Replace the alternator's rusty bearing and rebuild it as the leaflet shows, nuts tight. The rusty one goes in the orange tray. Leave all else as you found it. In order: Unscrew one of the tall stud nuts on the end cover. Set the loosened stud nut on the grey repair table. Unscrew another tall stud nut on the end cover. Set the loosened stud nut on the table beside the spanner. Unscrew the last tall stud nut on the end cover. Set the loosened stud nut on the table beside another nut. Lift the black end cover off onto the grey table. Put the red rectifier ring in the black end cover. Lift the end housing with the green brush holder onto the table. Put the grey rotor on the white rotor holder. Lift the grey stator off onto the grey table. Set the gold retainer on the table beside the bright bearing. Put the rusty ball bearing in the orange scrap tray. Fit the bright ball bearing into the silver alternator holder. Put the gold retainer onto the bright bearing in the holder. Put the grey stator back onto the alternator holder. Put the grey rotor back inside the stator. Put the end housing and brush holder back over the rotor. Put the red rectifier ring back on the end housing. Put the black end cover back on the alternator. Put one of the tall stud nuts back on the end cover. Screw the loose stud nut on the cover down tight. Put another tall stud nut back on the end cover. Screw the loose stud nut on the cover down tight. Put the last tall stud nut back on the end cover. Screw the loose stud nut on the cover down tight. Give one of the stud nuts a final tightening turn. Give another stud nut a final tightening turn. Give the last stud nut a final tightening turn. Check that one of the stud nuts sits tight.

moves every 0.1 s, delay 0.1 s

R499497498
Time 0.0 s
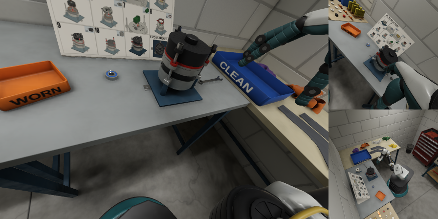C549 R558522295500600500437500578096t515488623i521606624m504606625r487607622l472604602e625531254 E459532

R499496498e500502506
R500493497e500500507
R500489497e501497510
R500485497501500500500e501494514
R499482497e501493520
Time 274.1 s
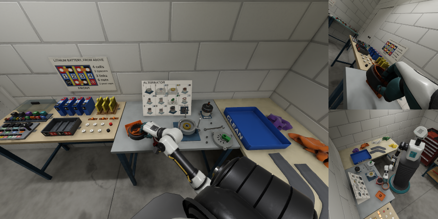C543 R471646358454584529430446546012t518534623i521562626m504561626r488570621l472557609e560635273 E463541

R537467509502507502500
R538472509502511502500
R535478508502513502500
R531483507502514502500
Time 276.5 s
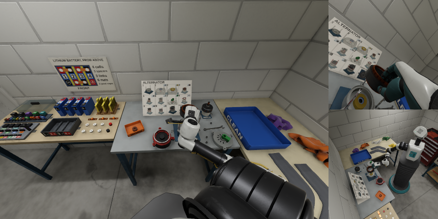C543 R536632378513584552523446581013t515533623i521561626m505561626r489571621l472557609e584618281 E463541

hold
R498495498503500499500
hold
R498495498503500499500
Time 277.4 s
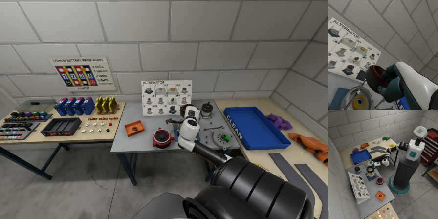C543 R536632378514583553523445580013t515533623i521561625m505561626r489571621l472557609e583619280 E463541

hold
hold
hold
R497503498502500499500
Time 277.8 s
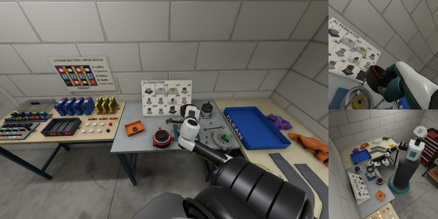C543 R536631378514583553523445580013t515533623i521561626m504561626r489571621l472557609e584619280 E463541

R495512498501500498500
R496521498
R497523498
R499526498
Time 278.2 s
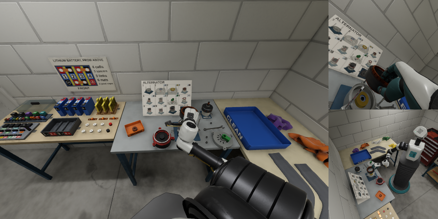C543 R535639378515584552523446581013t515533623i521561626m504561626r489571621l472557609e578625275 E463541

R499526498t505544474r499494499
R499525498
R499524498
R499519499
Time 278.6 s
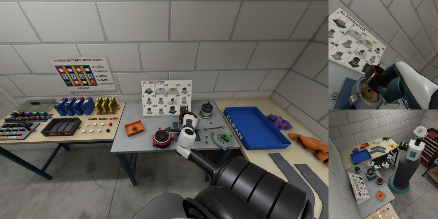C543 R535651378515584552523446581013t515533623i521561626m504561626r488571621l472557609e573629270 E463541

R499513499
R499507498
R499504498
R499501499
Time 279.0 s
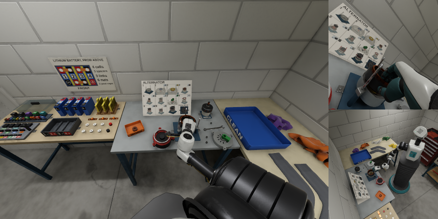C543 R535658378515584552523446581013t515533623i521561626m504561626r488571621l472557609e571631268 E463541

R499498500
R499498500
R499499500503500499500
R499500499
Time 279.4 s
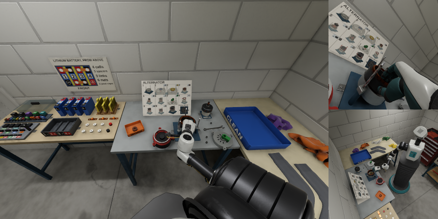C543 R536660379515584553523445581013t515533623i521561626m504561626r488571621l472557609e570631269 E463541

R499501498504500498500
R498501498505500498500
R498502497
hold
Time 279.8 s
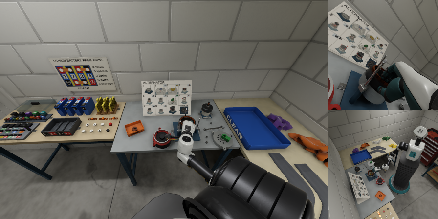C543 R535662379516582556522442579013t515533623i521561626m504560626r488571621l472557609e569632267 E463541

hold
hold
R499496499502500499500
hold
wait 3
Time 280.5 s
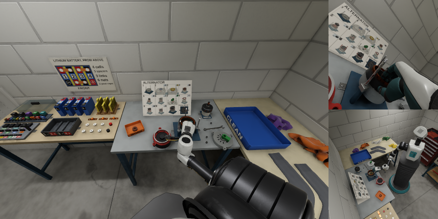C543 R535662379516581556522442578013t515533623i521561626m504561626r488571621l472557609e569632267 E463541

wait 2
R499496498
R499498499500500500500t503533485i499479491m501487493r500496499
Rt501510497i500493498m500496498r500499500
Rt500499500i499501500m500501500r500501500l500501500
Rt499497500i499503500m500503500r500503500l500504500
Rt499496500i499505500m500505500r500506500l500507500
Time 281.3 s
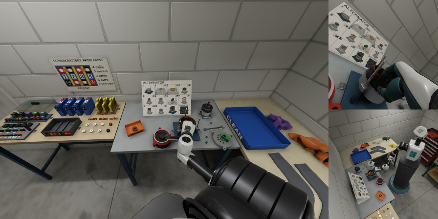C543 R535661379516582555522443579017t515530624i522563626m504562626r488572622l472558609e569632268 E463541

Rt500484500i499517499m500514499r500517500l500520500
Rt500483500i499518498m500516499r500512500l500519500
Rt500489500i500511499m500511499r500505500l500513500
Rt500497500i500502500m500504500r500495500l501506499
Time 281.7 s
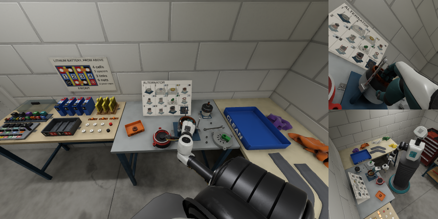C543 R536661379516581556522442578048t515515624i521580625m504577625r488586622l472578610e570632268 E463541

Ri500498500r500493500
R499497500i500498500
R500490500
R500481500
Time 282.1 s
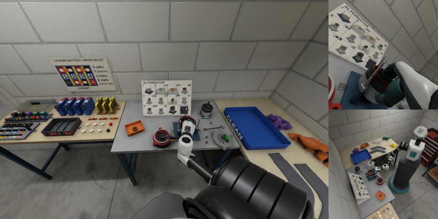C543 R536661379516581556522442578049t515515624i521579625m504579625r488579622l473581609e570631268 E463541

R499476500
R499478500
R499486500500500500500
hold
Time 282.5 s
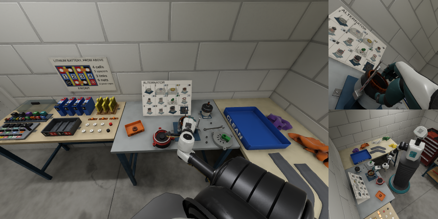C543 R536653379516581556522442578049t515515624i521579625m504579625r488579622l473581609e573629270 E463541

hold
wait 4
R498499500
hold
R499499500
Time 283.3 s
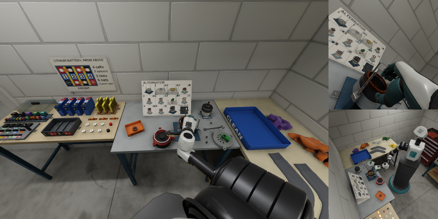C543 R536653379516582556522442578049t515515624i521579625m504579625r488579622l473581609e573630270 E463541

hold
hold
Rt500499501i500502501m500499500
Rt500493502i499509502m500488495r500493498l500497500
Rt500484501i497518501m501471477r501473485l502482497
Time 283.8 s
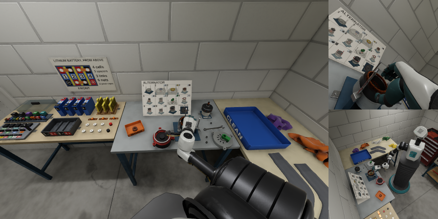C543 R536653379516582556522442578051t515512625i521582626m504575624r488577621l473581609e573629270 E463541

Rt500478499i495522498m502468458r502464465l505465483
Rt500481498i495517497m501480461r502471453l506463462
Rt500488498i498509498r502489462l504477458
Ri499503499m501499490r501498480l501493473
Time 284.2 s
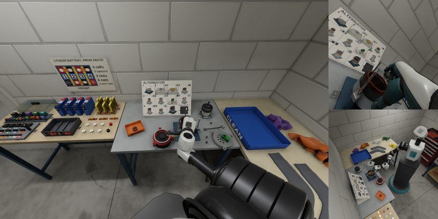C543 R536653379516581556522442578070t515490624i516605624m506544580r490540573l479539573e573629270 E463541

Rm500500494
Rr500500498l501500498
Rl501500498
hold
Rl500500498
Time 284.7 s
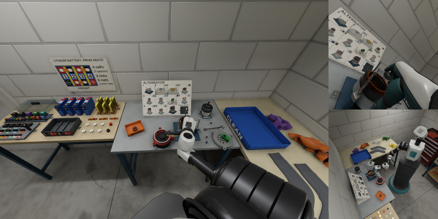C543 R536653379516582556522442578071t515488623i515605624m506544574r490540567l479538562e573629270 E463541

Rt500504501i500498501l500501497
R498493501499498498500t500516501i500488501l500501498
R497485503497495496500t500517498
R495478508495492493500t500514495i500487496
R493476514493489490500t500511489i499488488
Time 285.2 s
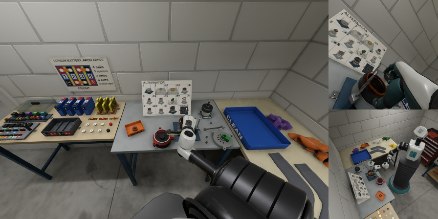C543 R535648381517583554514444582047t515505622i515591625m506544574r490540567l479539560e576627274 E463541

R491479518493488488500t501510485i501487483
R490483520493487487500t501512488i501490487
R490486520494487486500t501512493i501490494
R490488519495487485500t501510498i501490499
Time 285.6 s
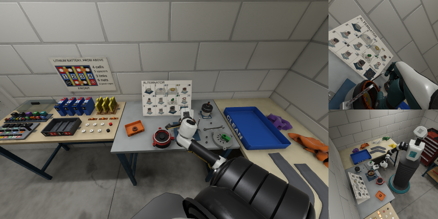C543 R532641388523584549490452587025t516520607i516575608m506544574r490540567l479539560e576624283 E463541

R490491518497487485500t501504499i501495500
R490492518497486486500i501495500
R490493518498486486500t500499500
R490493518499486485500t500501500
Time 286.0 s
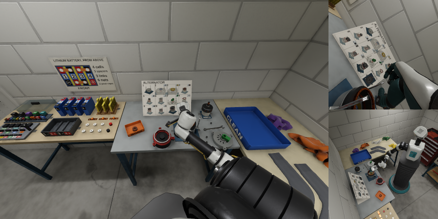C543 R529638396530581550464461585017t517524606i517567608m506544574r490540567l479539560e572624290 E463541

R491495517500487484500t500503500
R491495517501487485500t500503499i500497499r500500499l500500499
R490495518502487485500t500500499i500500499l500500499
R490495519504486485500t500501500l501500500
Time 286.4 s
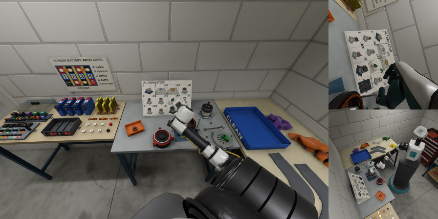C543 R526637403537573557442470576013t517527606i518565607m506544574r490540566l479539559e566625294 E463541

R490496519505486486500i500501500l500500501
R490497520505486486500
R490498522506487486500
R489498523507488487500
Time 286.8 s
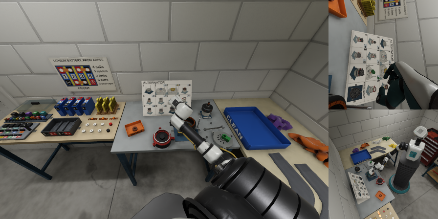C543 R522635413539561569424479561013t517527606i518566607m506544574r490540566l479539560e560626298 E463541

R490498521506489490500
R491497519505491492500
R495498512503495495500
hold
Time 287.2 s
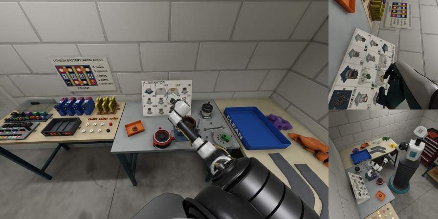C543 R519635421536552577415485550013t517527606i518566607m506544574r490540566l479539560e555625301 E463541

R499498499
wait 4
R500498498
hold
hold
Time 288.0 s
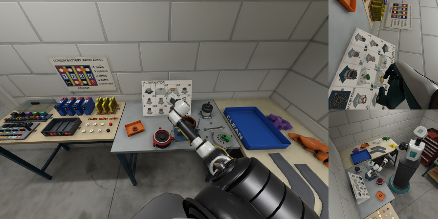C543 R519635421536552577415485550013t517527606i518566607m506544574r490540566l479539560e555625301 E463541

hold
B500499498
B502493488
B503483471
B505473455
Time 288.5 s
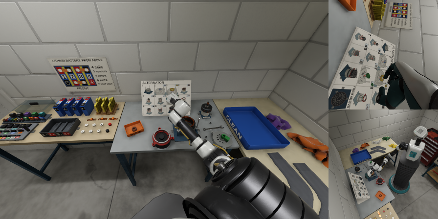C542 R519634421537551578415485550013t517527606i518566607m506544574r490540566l479539560e558625303 E463541

B506466443
B506462437
B506464439
B505468446
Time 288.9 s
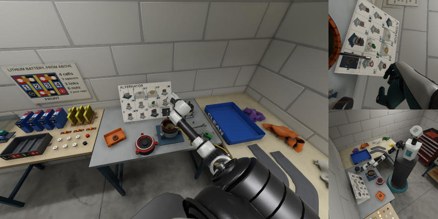C543 R519635421536552577415485550013t517527606i518566607m506544574r490540566l479539560e558625301 E463541

B504477459
B502486475
hold
hold
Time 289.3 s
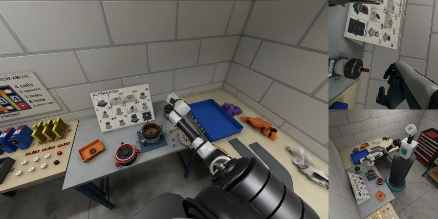C543 R517635420536552577415485550013t517527606i518566607m506544574r490540566l479539560e553626300 E463541

hold
hold
hold
hold
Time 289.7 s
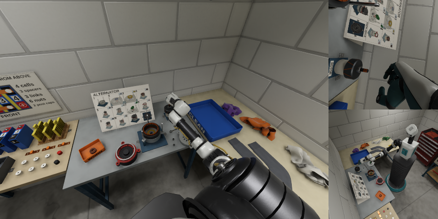C543 R519635421536552578415485550013t517527606i518566607m506544574r490540566l479539560e555625302 E463541

hold
hold
hold
hold
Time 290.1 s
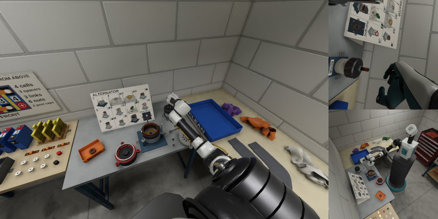C543 R518635421536552577415485550013t517527606i518566607m506544574r490540566l479539560e555625301 E463541

hold
R497503505502498498500
R493508511503495496500
R490513515505492493500
